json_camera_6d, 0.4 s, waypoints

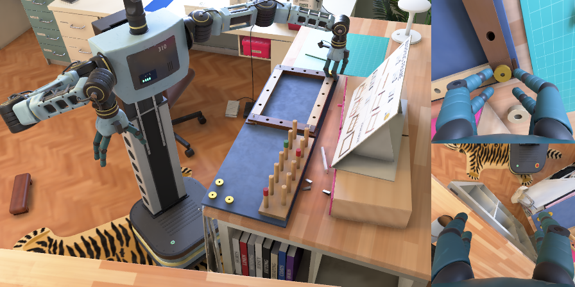R -274 13 1235, 8 72 69, 78 -47 40, 112, tips 19 -66 131, 19 66 131, -19 66 131, -19 -66 131. L 507 -300 1828, 8 73 68, 67 -55 50, 32, tips 19 24 131, 19 -24 131, -19 -24 131, -19 24 131. Base. Camera 2049, -9 -72 -69
{"right": {"position": [-0.274, 0.013, 1.235], "rotation": [-0.615, -0.504, 0.606, 0.784, -0.474, 0.402], "gripper": 0.112, "thumb": [0.019, -0.066, 0.131], "index": [0.019, 0.066, 0.131], "middle": [-0.019, 0.066, 0.131], "ring": [-0.019, -0.066, 0.131]}, "left": {"position": [0.507, -0.300, 1.828], "rotation": [-0.740, -0.413, 0.530, 0.667, -0.549, 0.503], "gripper": 0.032, "thumb": [0.019, 0.024, 0.131], "index": [0.019, -0.024, 0.131], "middle": [-0.019, -0.024, 0.131], "ring": [-0.019, 0.024, 0.131]}, "base": [0.000, 0.000, 0.000]}

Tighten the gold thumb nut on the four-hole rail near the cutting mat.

{"right": {"position": [-0.274, 0.013, 1.235], "rotation": [-0.615, -0.504, 0.606, 0.783, -0.475, 0.401], "gripper": 0.112, "thumb": [0.019, -0.066, 0.131], "index": [0.019, 0.066, 0.131], "middle": [-0.019, 0.066, 0.131], "ring": [-0.019, -0.066, 0.131]}, "left": {"position": [0.509, -0.314, 1.842], "rotation": [-0.910, 0.338, -0.242, -0.406, -0.597, 0.692], "gripper": 0.033, "thumb": [0.019, 0.024, 0.132], "index": [0.019, -0.025, 0.131], "middle": [-0.019, -0.025, 0.131], "ring": [-0.019, 0.024, 0.131]}, "base": [0.000, 0.000, 0.000]}
